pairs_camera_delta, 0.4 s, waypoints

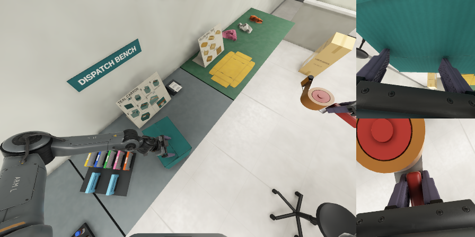R 765 -50 591, -7 4 100, 87 -48 8, 26. L -49 175 747, 53 24 81, -25 -87 42, 94. Base. Head 0 64. Camera 1003, 0 -44 -90

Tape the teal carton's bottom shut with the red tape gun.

R: position x=+0 y=+0 z=-1 rotation rx=+0.4 ry=+0.0 rz=+0.1 grip=-26 | L: position x=+15 y=+11 z=-2 rotation rx=+0.0 ry=-0.4 rz=+0.0 | base forward=+10 left=+22 turn_left=-0.8 | head pan=-0.2 tilt=+0.0
